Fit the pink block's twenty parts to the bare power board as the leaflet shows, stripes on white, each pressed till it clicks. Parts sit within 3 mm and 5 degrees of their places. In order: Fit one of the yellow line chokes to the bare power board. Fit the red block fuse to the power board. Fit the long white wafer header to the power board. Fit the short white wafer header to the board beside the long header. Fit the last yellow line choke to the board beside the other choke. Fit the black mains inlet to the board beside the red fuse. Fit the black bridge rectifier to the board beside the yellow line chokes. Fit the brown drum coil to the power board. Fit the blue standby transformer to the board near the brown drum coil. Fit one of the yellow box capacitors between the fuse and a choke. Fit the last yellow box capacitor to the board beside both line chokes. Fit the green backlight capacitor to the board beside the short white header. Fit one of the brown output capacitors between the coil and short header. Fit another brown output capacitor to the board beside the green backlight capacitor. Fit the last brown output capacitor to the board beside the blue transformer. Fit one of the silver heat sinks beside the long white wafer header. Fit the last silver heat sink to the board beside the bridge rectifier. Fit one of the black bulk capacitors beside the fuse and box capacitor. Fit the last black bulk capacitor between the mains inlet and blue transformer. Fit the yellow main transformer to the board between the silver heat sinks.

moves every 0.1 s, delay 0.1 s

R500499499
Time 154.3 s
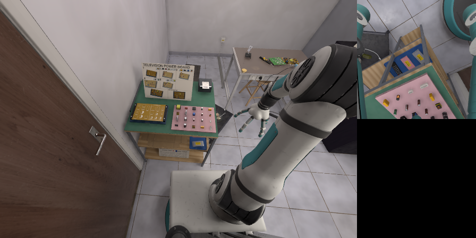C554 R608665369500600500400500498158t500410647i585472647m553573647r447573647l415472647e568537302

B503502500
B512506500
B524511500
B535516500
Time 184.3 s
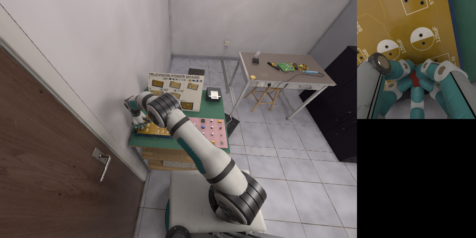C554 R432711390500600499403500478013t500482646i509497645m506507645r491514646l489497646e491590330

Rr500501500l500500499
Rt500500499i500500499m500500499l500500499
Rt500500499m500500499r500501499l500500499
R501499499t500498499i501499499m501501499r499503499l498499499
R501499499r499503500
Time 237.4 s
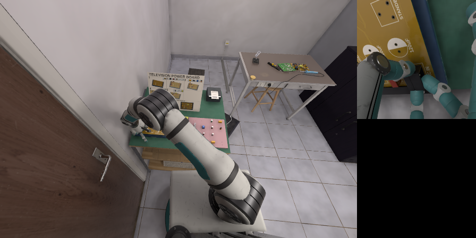C554 R433711381500597526403506477019t500483644i588471645m507512644r488518645l411471645e488577319

Rt498521486
Rt498521486
R501502499t498521486r519467471
R501504499t498521486m495503500
R501506499t498521486
R501508499t498521486
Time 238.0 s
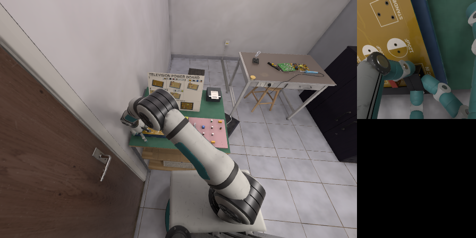C554 R432711381500596526403506477019t500483644i588471645m507512644r487518645l411471645e487577319

Rt498521486
Rt498522486
Rt498522486m495504501
Rt498522486
Rt498522486
R502503500t498522486
R502499500t498517490m498503501r516474480
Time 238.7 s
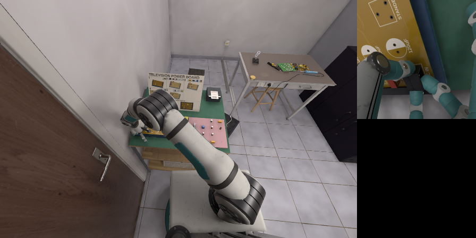C554 R432711381500596526403506477019t500483644i588471645m507512644r487518645l411471645e487577320

R502499499t499506497m499501500r506490495
R502499499t500499500m500500499r500499500
Rr499500500
Rm500501499
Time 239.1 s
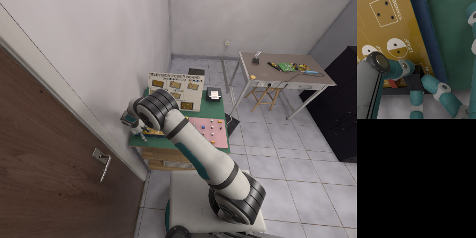C554 R433711381500597526403506477023t500482645i588471645m508512644r485520646l411471645e488577319

Rt500499500m500501500r500499499
Rt500497500m502503500r499501499
Rt500496500m502504500r498502499
hold
Rt500499500
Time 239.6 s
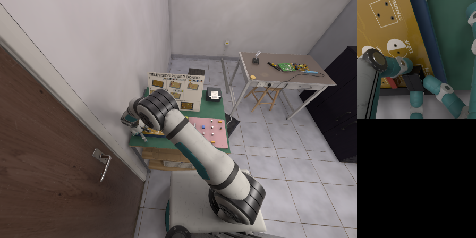C554 R433711381500597526403506477030t500478645i588471645m510516644r484522645l411471645e488577319

R500498499t500499500i506498497m502502501l494498497
R500493499t500497501i513496493m504504502r500500501l487496492
R501487499i513496492m505505502r501499501l487496492
R501479499t500497502i513496492m504504502l487496492
R504473499500501500500t500499501i514495489m501501501r500500501l486495489
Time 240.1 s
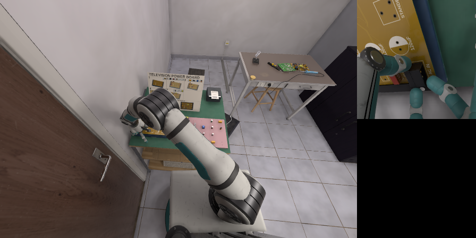C554 R433707380500597526403506477035t500475645i600468639m514520645r484522646l399468639e489573318

R520473496499508500500t500503501m498496501r502498500
R539479492497517500500t500504500m498497500r504495500
R549488490496525501500t500505500m498496500r503496500
R553495489495532501500t500505500m497496500r503496500
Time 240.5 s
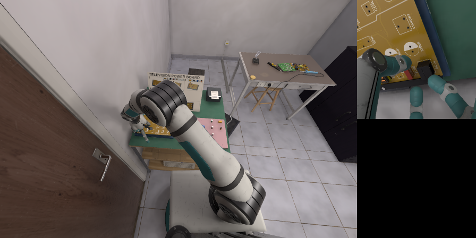C554 R444698379504597523400505495030t500477646i612463630m513518646r486519647l388463629e497563316

R554499489494535502500t500505500r503496500
R554499489494535502500t500502499m499498499r502497499l500500501
R554499489495535503500t500511494i497501503m494492495r507490495l502501502
R554499489496535503500t500501500i501500500m499499500r501498500l500500501
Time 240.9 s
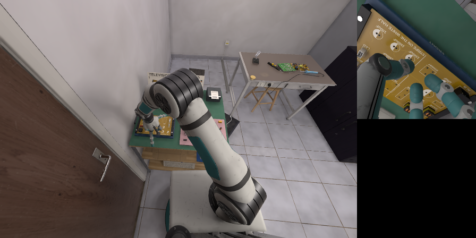C554 R467697374509599512411503545020t500483646i613463629m511514646r489515646l387463629e507556318

R555499489496534504500t500506498i498501502m497496498r504495498l502501502
R555499489496534505500t500510494i494502505m494492495r506492494l505502505
R555499489497535505500t500498501i501500499m501501501r500501500l499500500
R554500489498534505500t500492504m503504503r497505503
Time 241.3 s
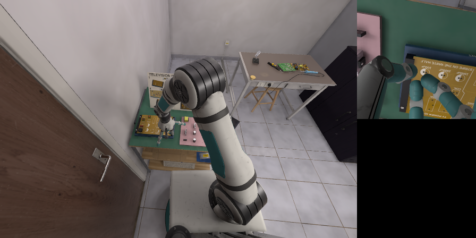C554 R491697369506600502446502584002t500493641i609465632m507508643r494507642l390464632e519550319

R552507489499534505500m503506504
R547515489500533505500l498499498
R532520492500528504500t500499501
R516521496501521503500
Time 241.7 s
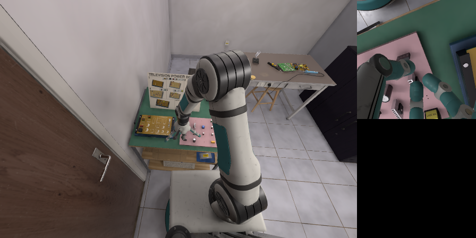C554 R511702365497600499493500600017t500483646i613464629m510513646r490513646l388464630e529549323

R506514499501511502500
R502506499
R501501499500500500500
hold
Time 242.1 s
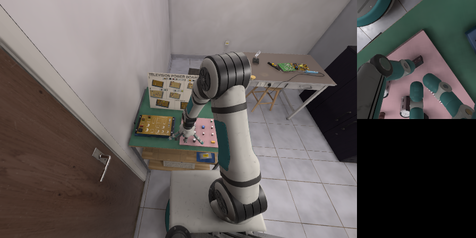C554 R514707365495600500508500600017t500483647i613464629m510513646r490514646l387463629e530551326

hold
R500508500
R500516500
R501517500
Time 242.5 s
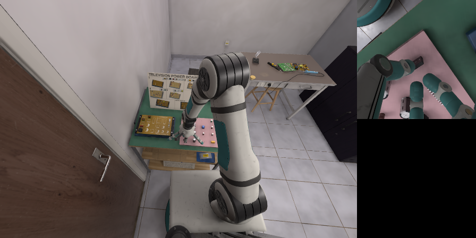C554 R513710365495600500508500600017t500483647i613464629m510513646r490514646l387463629e529554329

R501513499
R501507499
hold
hold
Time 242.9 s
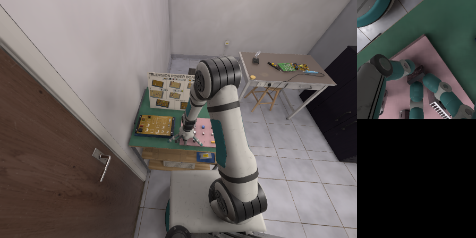C554 R513715365495600500508500600017t500483647i613464629m510513646r490514646l387463629e528557331

Rt500502500m499499500r501499500
Rt500505500m497496500r503496500
Rt500505500
Rt500505500m497496500r503496500
Rt500505500m497496500r503496500
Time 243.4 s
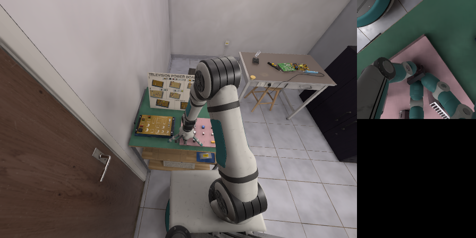C554 R513715365495600500508500600009t500488647i613464629m508510647r492511647l387463629e528557331

Rt500505500m497496500r503496500
Rt500501500m498497500r504495500
R501500499t500512492i498500502m493491493r507491493l501501501
Rt500523483i495502505m487483485r513483485l504501504
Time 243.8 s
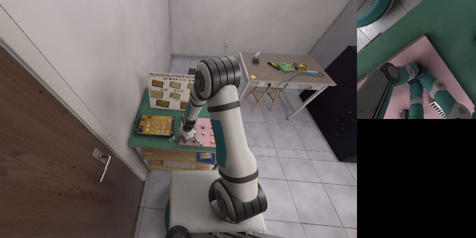C554 R513715365495600500508500600005t500489648i613464629m507508648r494508649l387463629e528557331

Rt500531474i494502505m482477477r517478477l507502506
R501498499t500529476i494502505m483478479r516478479l508502506
R501493499i494502505l506502505
R501487499i494502505l506502505
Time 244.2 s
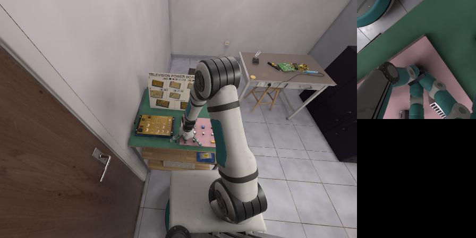C554 R513715365495600500508500600002t500492646i606466635m506507647r495508646l395466636e528556330

R501477499t500528478i494502505l506502504
R498470501i494502504l504501503
R486470507
R473475515i498500501l502501502
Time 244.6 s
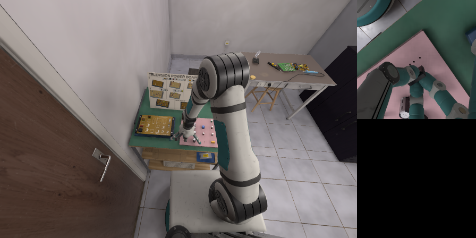C554 R512704366495600500508500600002t500492646i599468640m506507647r495508646l400467640e529549323

R464485520i497501502l500501500
R459494523
R458498524i497501502l499500499
R458498524l502500501
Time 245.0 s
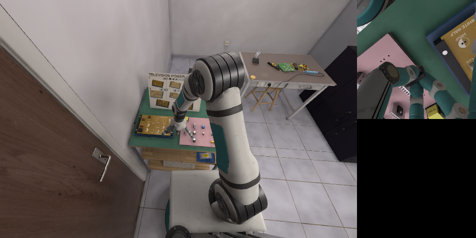C554 R496699375496600500508500600002t500492646i596469642m506507647r495508646l401468640e522553324

R458499523
R458499523m484478480r516477479l504501502
R458499523501499501500
R458499523
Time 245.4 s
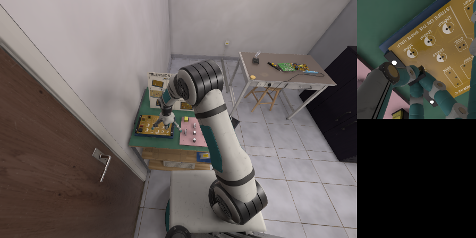C554 R477699385496600500507500600002t500492646i595469643m506507647r495508646l404469642e513561328

R458499523l503501502
R458499523
R458500524
R460502523
